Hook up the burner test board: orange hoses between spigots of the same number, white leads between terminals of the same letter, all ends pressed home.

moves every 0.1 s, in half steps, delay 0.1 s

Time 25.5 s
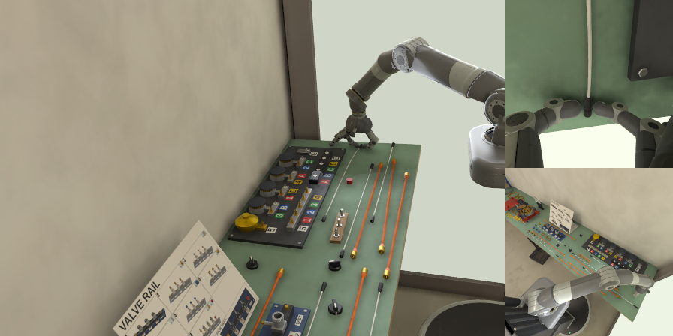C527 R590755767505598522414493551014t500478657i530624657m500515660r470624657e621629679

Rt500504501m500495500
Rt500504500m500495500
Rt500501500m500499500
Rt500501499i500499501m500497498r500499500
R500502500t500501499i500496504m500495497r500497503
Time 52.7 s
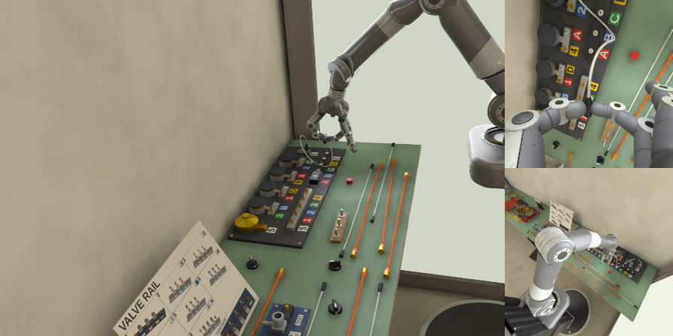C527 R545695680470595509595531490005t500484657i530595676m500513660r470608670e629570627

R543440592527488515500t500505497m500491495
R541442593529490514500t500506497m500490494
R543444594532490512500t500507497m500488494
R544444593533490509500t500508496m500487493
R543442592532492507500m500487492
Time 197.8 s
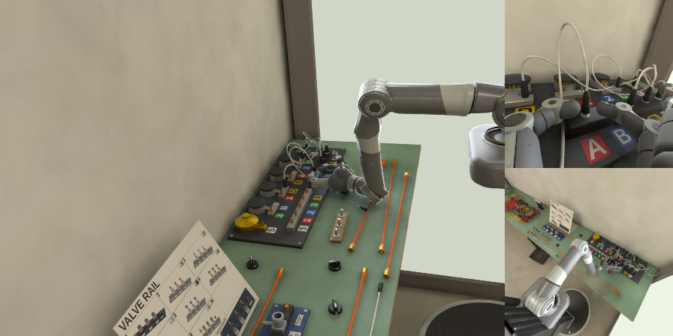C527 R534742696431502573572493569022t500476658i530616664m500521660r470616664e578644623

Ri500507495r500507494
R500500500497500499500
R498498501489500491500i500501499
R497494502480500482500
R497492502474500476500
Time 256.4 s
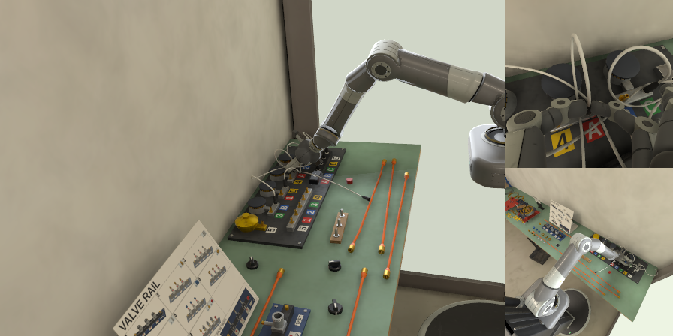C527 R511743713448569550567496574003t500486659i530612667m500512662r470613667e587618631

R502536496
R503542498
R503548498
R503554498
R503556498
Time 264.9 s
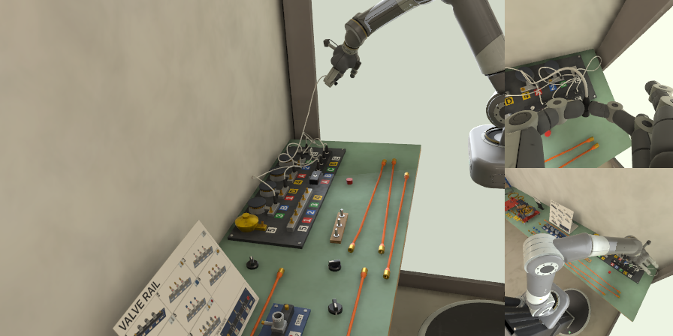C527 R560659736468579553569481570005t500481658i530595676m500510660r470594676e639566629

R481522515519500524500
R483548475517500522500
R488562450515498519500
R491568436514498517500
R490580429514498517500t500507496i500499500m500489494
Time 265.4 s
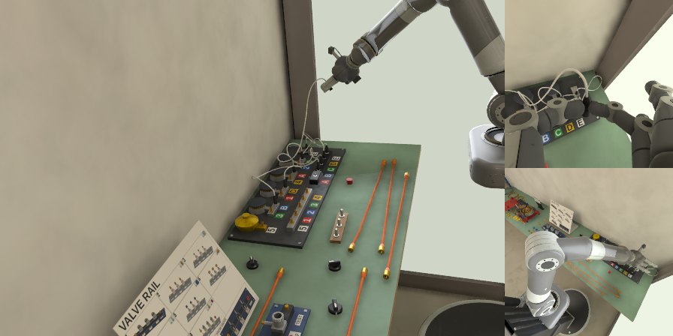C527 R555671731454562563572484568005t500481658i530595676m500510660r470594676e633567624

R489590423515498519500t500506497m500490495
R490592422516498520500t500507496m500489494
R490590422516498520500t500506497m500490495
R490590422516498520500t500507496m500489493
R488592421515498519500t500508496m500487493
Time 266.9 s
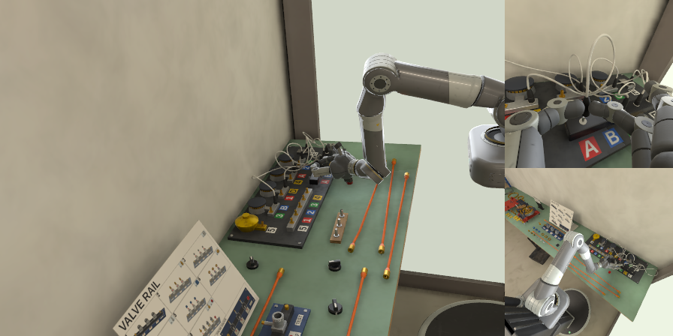C527 R535734694434519572572492569005t500481658i530594677m500509661r470594676e581625618

R497514502t500508496m500488493
Rt500505497m500492495
R502500499
hold
hold
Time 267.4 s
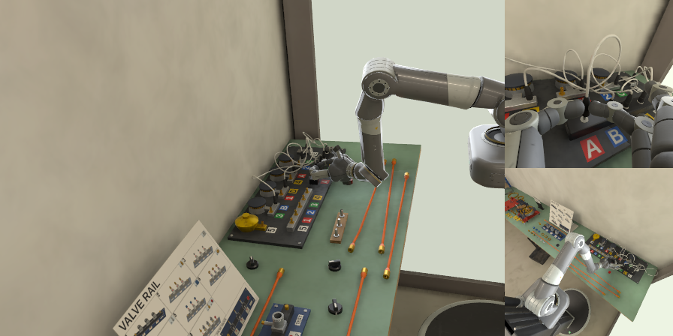C527 R535735695434520572572492569005t500481658i530594677m500510661r470594676e581627619

hold
hold
R499498498
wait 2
R500502500
R499508503501500502500
R496512505501500504500
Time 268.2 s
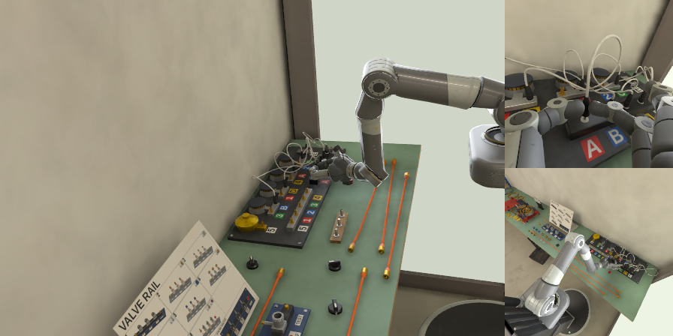C527 R534736695434519572572492569005t500481658i530594677m500510661r470594676e580627619

R495512506
R495510506
R497508507
R498506504
R498506504
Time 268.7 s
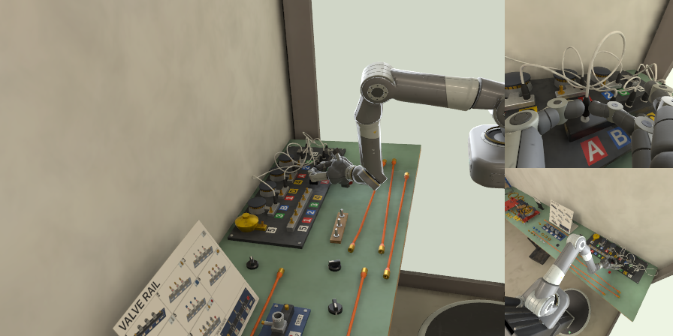C527 R533739696433518572572493569005t500481658i530594677m500510661r470594676e580631620

R498506501
R500504500
hold
R500504500
hold
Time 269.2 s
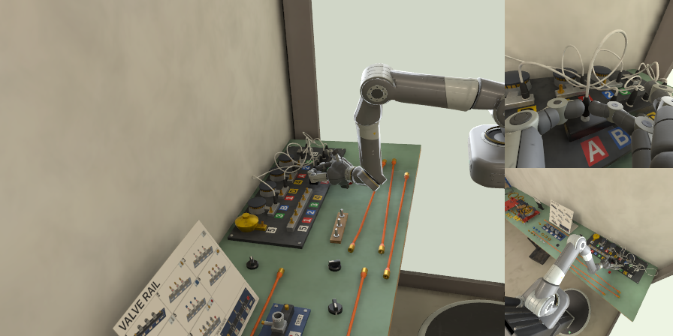C527 R533740696433518572572493569005t500481658i530594677m500510661r470594676e580632620

R503504501i500501500m500491495
R503506501t500506496m500490494r500501500
R500508500t500507496m500489493
R500508500t500508495m500487492
Rt500509495m500486492
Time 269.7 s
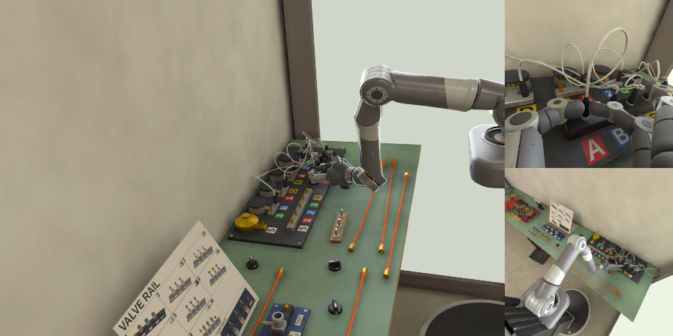C527 R533740696433518572572493569005t500481658i530595676m500510661r470595676e580633620

Rt500510495m500484491
hold
Rt500510494
Rt500507496m500488493
R500502500t500503499m500496498
R500500500t500499500m500501500
Rt500498500m500502500
R501500502499500498500t500496500m500504500
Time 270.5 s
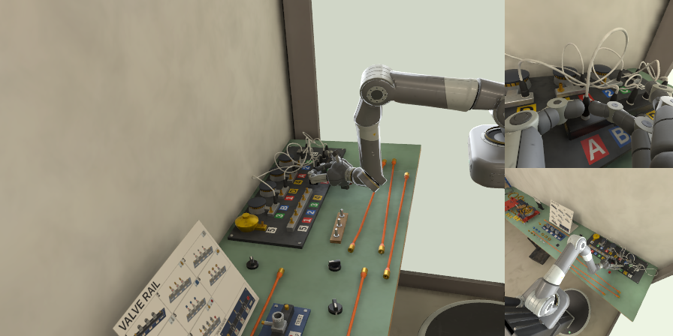C527 R533741696433518572572493569006t500481659i530595676m500510661r470595676e580633620

R499498503490500492500t500495500m500505500
R497496502482498484500t500492499i500514492m500511499r500514492
R498494501478498481500t500496499i500517491m500509499r500517491
R498494501477500480500t500500499i500517490r500517490
R497494499477500480500t500502500i500516489r500516489
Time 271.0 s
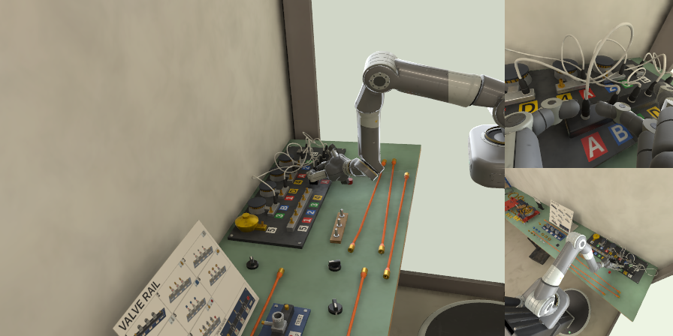C527 R533740697437538567571495570023t500474658i530610668m500521660r470611668e584619622

R497494502477498480500i500513490r500512490
R497494502477498480500i500510492r500510492
R497494502477500480500i500505495
R498494501475500481500
R498494501478500481500
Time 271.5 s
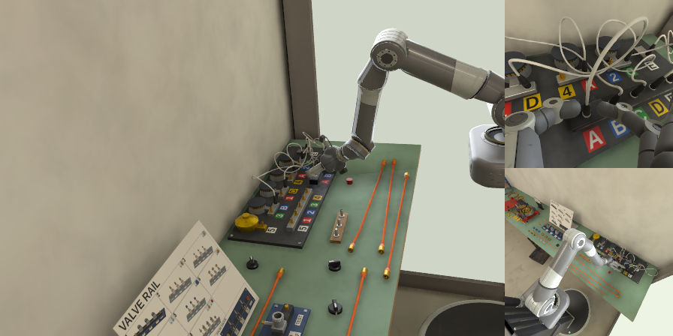C527 R532739697446563556570498571022t500476658i530623658m500522660r470624657e592605626

R501496502487500487500
R500500500494498495500
Ri500501500
hold
hold
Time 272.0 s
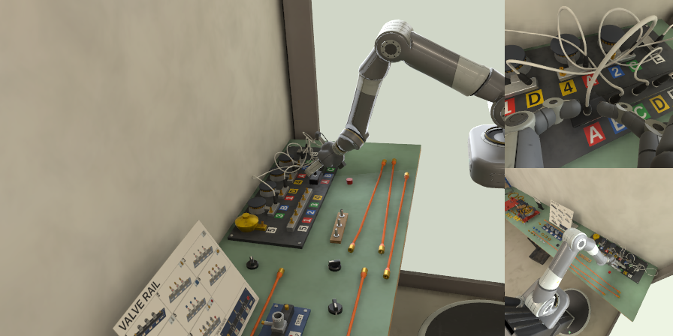C527 R532739697449569551570498572022t500476658i530625656m500522660r470624657e594602628

hold
R500500500t500505500m500495500
R497498499
Rm500495500
R500500500t500504500m500495500
Rm500495500
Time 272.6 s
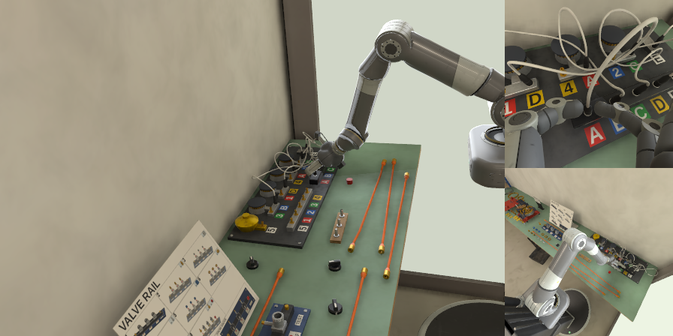C527 R532739697449569551570498572013t500481658i530625657m500517660r470624657e594602628

Rt500503500m500495500
Rt500499500m500495500
Rt500504497i500499501m500493496
Rt500514491i500496503m500478485r500497503
Rt500523484i500493506m500467472r500493506
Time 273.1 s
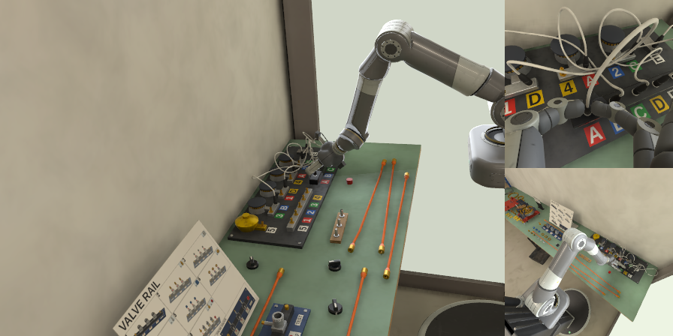C527 R532739697449569551570498572006t500482658i530624657m500512660r470624657e594602628

Rt500524483i500493506m500465470r500491508
Rt500525483i500492506m500463469r500492506
R500500500499504498500i500492506m500462468r500492506
R500502500499516498500i500492506r500494505
R498506501499526498500i500492505m500462467
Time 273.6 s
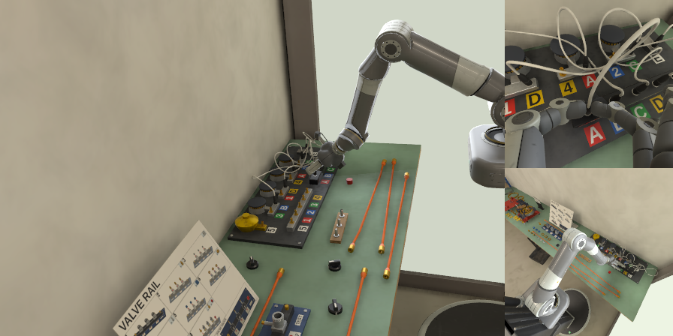C527 R532739697451570552572498570004t500484657i530613666m500512660r470610669e592603624

R497512499499520498500i500492505r500499500
R500516500i500495503r500498501e482522474
R500522500i500494503r500495503e488520489
R500526500m500462466r500494503e491520501
R500526500
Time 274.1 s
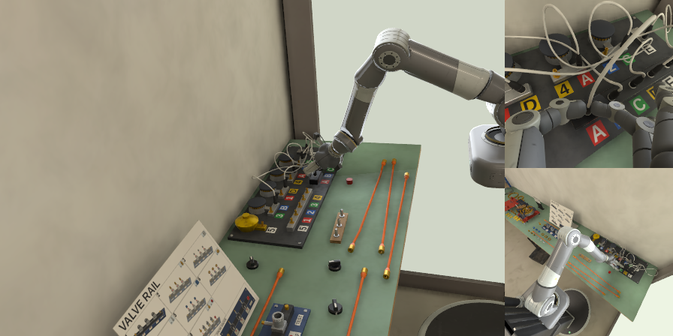C527 R532741697457570557579498561004t500485657i530603673m500512660r470605672e589606618

R500532500t500524482i500495502m500462467r500496502
R500538500i500495502r500495502
R500544500
R502544499t500524483i500497501m500461468r500496502
Rr500497501
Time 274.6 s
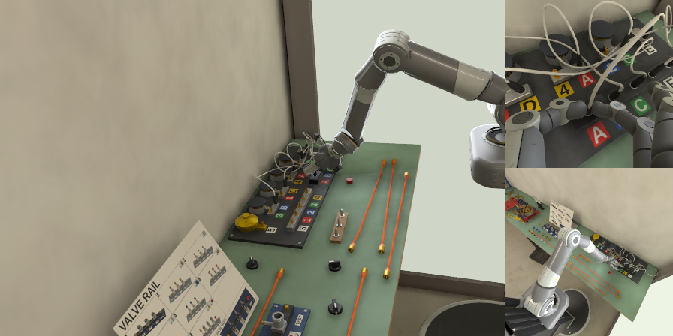C527 R532741697456569557579499561005t500485656i530595676m500513659r470597675e588607618

hold
hold
R502530499
R502518499
R500506500
R500498500
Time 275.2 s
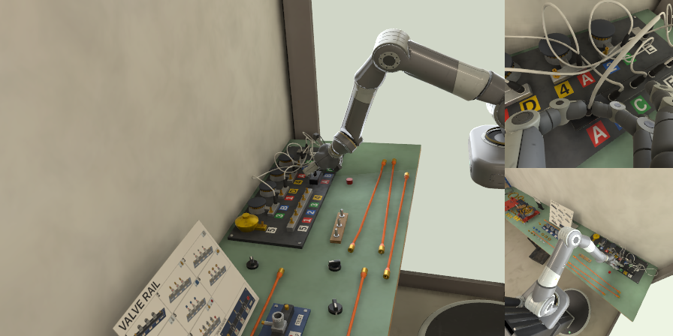C527 R532741697458571557579498561004t500485657i530595676m500513660r470595676e589606618

R498496501
hold
hold
R498500501t500513492m500478486
R498502501t500500499m500499500
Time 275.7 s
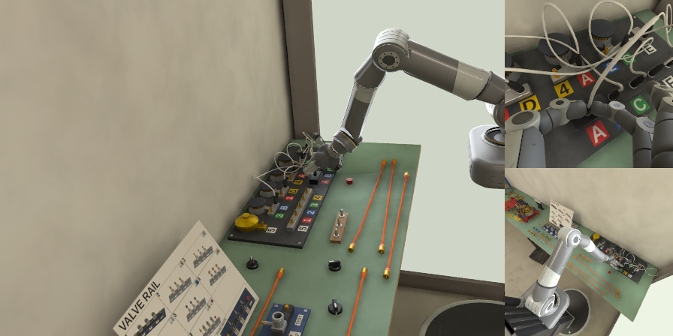C527 R532741697458571557579498561004t500485657i530595676m500512660r470595676e589606618

Rt500498500m500501500
R499502498t500497500m500503500
R504494492t500496500m500503500
R512482482t500492500i500509496m500508500r500509496
R524468467t500485501i500519490m500516500r500519490
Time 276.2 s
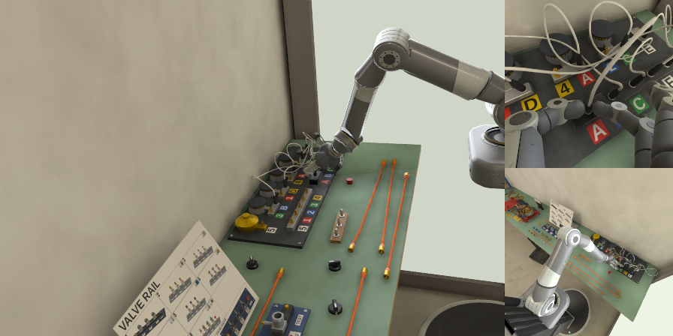C527 R533739695457570557579498561013t500480657i530596675m500516660r470596675e590604616

R532458454t500485502i500520489m500516500r500520488
R535454435501494494500i500517488r500516489
R536454418502486489500i500512490r500513490
R523466399505476482500t500497500i500509493r500509493
R511480388506468477500t500499499i500506495r500506495
